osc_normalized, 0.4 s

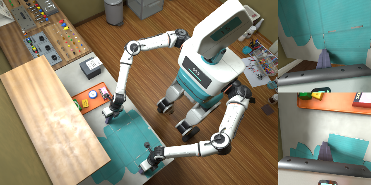R 663 -167 815, 40 -1 -92, -92 2 -40, 0. L 669 214 815, 40 0 -92, -92 2 -40, 0. Base. Camera 807 281 2120, -31 -34 -89, -80 60 4

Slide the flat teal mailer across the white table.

[-0.318, -0.081, 0.003, 0.000, 0.034, 0.000, 1.00, -0.313, -0.083, -0.001, -0.002, 0.030, 0.005, 1.00, 0.000, 0.000, 0.000]
